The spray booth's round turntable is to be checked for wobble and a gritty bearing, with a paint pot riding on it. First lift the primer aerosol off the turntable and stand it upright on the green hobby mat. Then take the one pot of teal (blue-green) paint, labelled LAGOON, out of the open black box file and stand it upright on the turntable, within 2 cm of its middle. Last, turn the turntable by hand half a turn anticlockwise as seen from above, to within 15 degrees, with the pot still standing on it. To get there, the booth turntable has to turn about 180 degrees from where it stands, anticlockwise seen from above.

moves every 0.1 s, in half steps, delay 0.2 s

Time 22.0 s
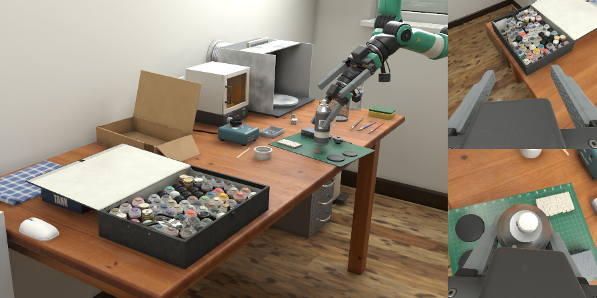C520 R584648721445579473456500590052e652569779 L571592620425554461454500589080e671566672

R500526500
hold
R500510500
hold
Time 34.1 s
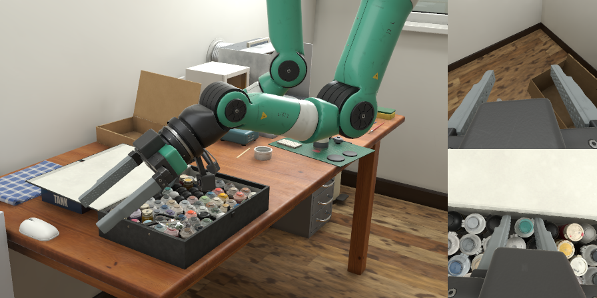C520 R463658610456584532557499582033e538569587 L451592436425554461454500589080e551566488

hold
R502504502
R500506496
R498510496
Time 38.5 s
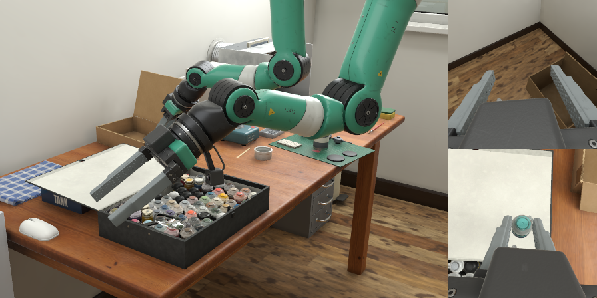C520 R456631636451580535558500581029e540569589 L455591442425554461454500589080e555566494

B461478500
B457476500
B453474500
B450472500
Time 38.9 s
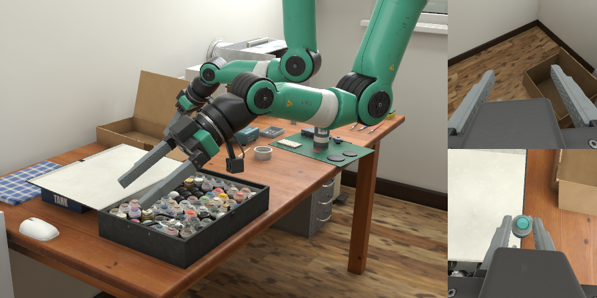C520 R465631650451580535558500581029e549569602 L464591456425554461454500589080e564566508

B446470500
B443468500
B441466500
B439465501
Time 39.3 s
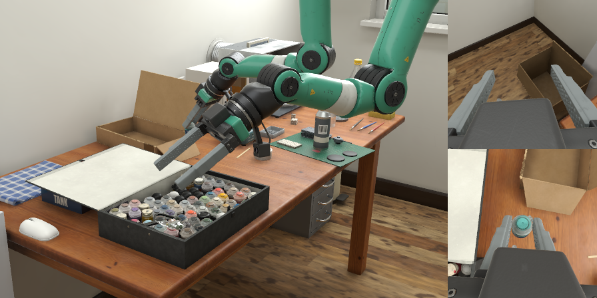C520 R478631669451580535558500581029e562569622 L477591475425554461454500589080e577566527

B437465501
B435464500
B434463500
B433462500
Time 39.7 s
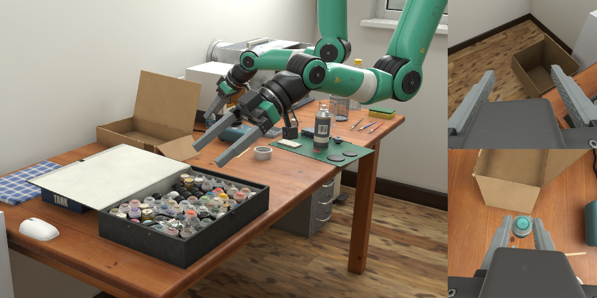C520 R494631694451580535558500581029e578569647 L494592500425554461454500589080e593566552

B432462500
B432462500
B432462500
B433463500
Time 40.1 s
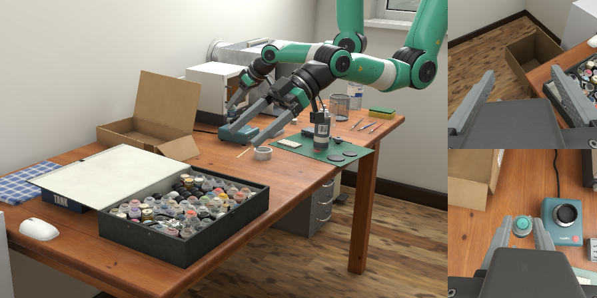C520 R512631721451580535558500581029e596569673 L511592527425554461454500589080e611566579

B434463500
B435464500
B437465500
B439466500
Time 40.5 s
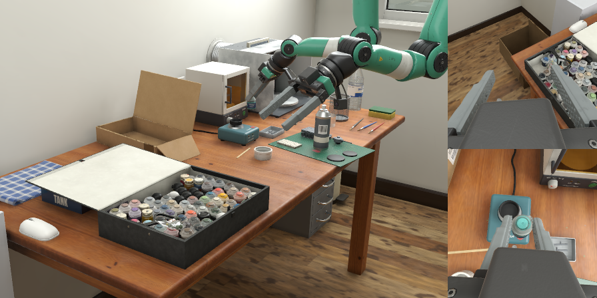C520 R529631747451580535558500581029e613569700 L529592553425554461454500589080e628566605

B441467500
B444468500
B447470500
B450472501
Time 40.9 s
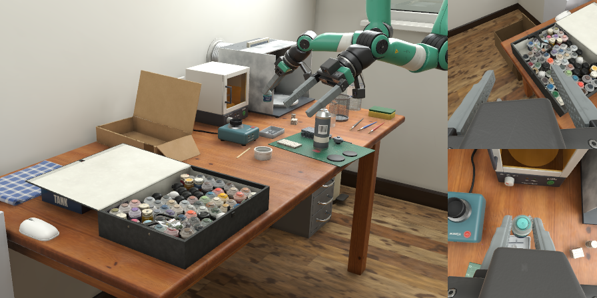C520 R545631772451580535558500581029e629569725 L545592578425554461454500589080e644566630

B453474501
B457476500
B462478500
B466481500
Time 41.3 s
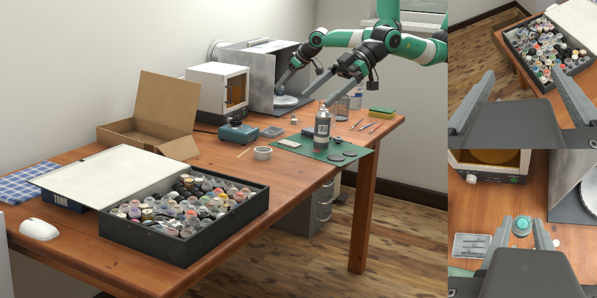C520 R559631792451580535558500582029e643569745 L558592598426554461454500589080e658566651

B470483500
B474486500
B479488500
B484491500
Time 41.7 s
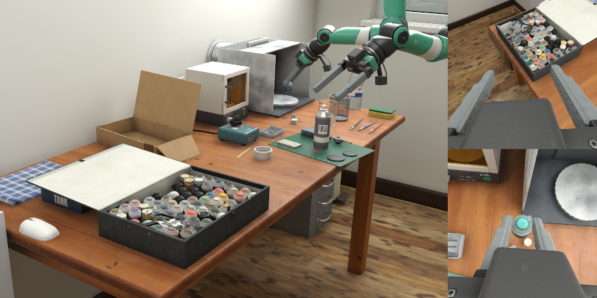C520 R568631807451580535558500582029e652569760 L568592613425554461454500589080e667566665

B489494500
B494497500
hold
hold
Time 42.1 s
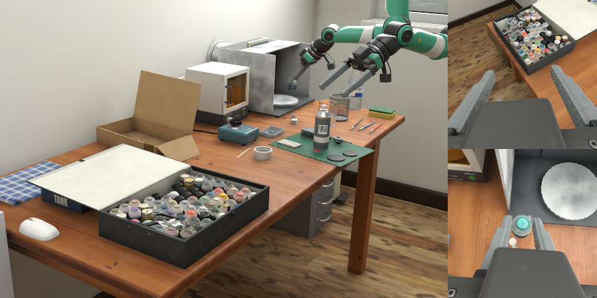C520 R572631814451580535558500582029e656569766 L572592620425554461454500589080e672566672

hold
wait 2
R500508500e500508500 L500508500e500508500
R500524500e500524500 L500524500e500524500
R500544500e500542500 L500544500e500542500
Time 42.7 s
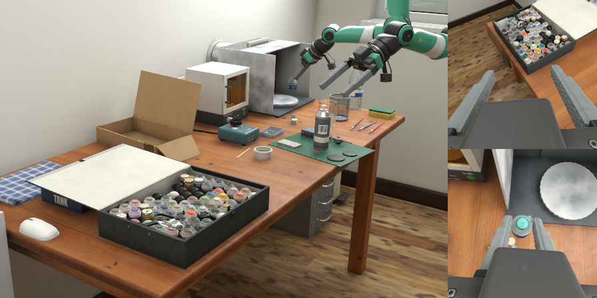C520 R573631814451580535558500582029e657569767 L572592620425554461454500589080e672566672

R500558500e500554500 L500560500e500554500
R500564500e500558500 L500564500e500558500
R500558500e500558500 L500558500e500558500
R500542500e502550500 L500542500e500550500
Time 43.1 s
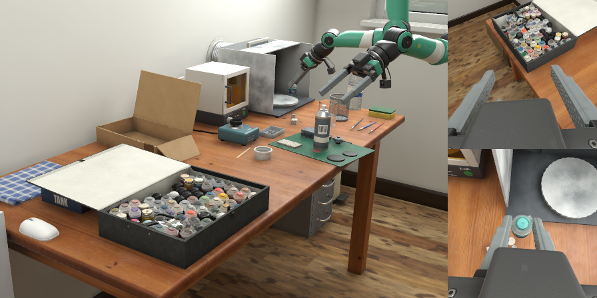C520 R573637814451580535558500582029e657574767 L572597620425554461454500589080e672571672

hold
hold
hold
R500502500
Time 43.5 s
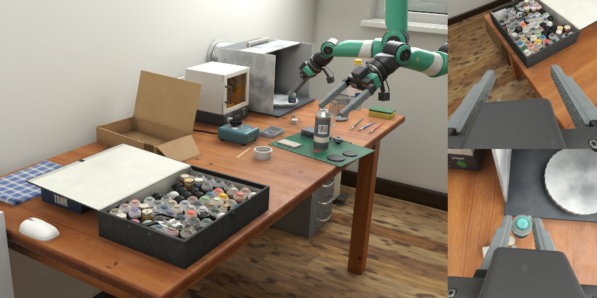C520 R573644814451580535558500582029e657582767 L572605620425554461454500589080e672579672

hold
hold
R501502530500502500500
R505504562500506500500
R507506600498510498500
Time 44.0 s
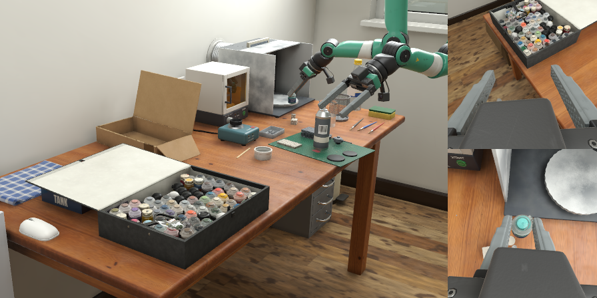C520 R573645814451580535558500582029e657583767 L572605620425554461454500589080e672580672

R506508622498512498500
R501510635498512498500
R493510638500512498500
R480512629500508496500
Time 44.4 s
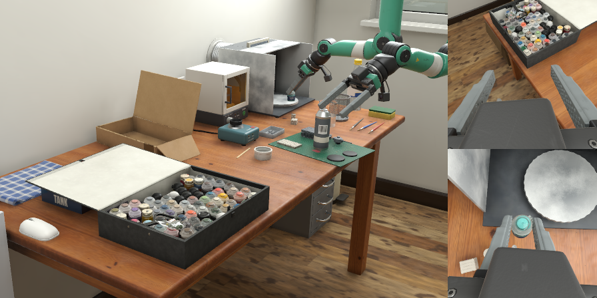C520 R573646829453581536562500579029e650583769 L572605620425554461454500589080e672580672

R467514618497506494500
R457520605
R456524589498502496500
R465528562
